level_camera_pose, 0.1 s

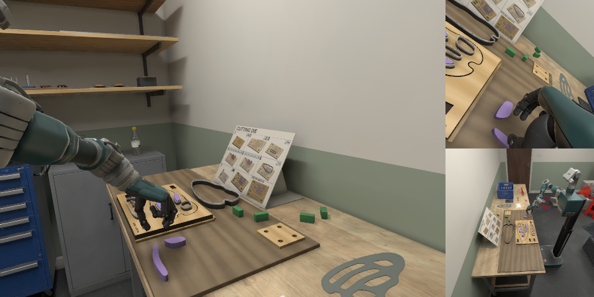R -192 322 668, 1 100 0, 93 0 37, 31, tips 15 24 124, 24 70 126, 6 70 126, -10 40 66, -22 39 60. Base. Camera 416, -1 19 98, 100 5 0
R452580417501600500593500537031t500500500i500500500m500500500r500500500l500500500 B500500500

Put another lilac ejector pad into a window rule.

R454585404501600500591500542030l501500500
